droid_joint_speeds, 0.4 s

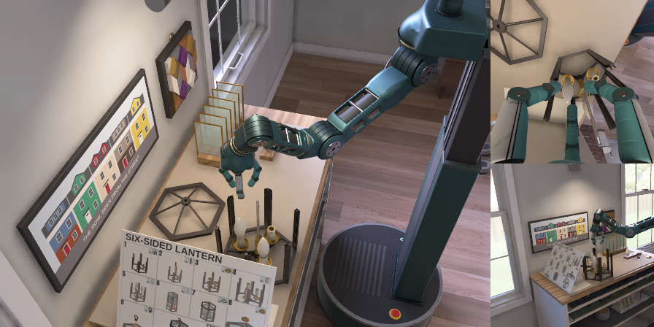R joints -49 60 70 -33 -108 -134, 487 392 1077, -6 2 -100, -97 23 7, 42, tips 0 -29 153, 25 15 152, -25 15 152. Torso joints 672. Base. Camera 174 1265 2116, 23 -66 -71, -95 -30 -3

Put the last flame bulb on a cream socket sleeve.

[0.32, -0.38, 0.58, 0.04, -0.14, -0.23, 0.72, 0.000, 0.000, 0.000, 0.000, 0.000, 0.000, 0.000, 0.000, 0.000, 0.000, 0.000, 0.000, 0.000]
